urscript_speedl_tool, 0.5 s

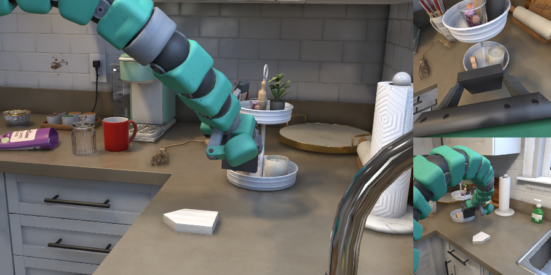R 81 296 1048, 31 62 72, 92 0 -40, 82. Camera 424, 0 26 97, 100 -1 0

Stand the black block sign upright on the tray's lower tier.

speedl(in_tool([0.040, 0.009, 0.072, -0.18, 0.18, 0.14]), a=5)
rq_move(88)
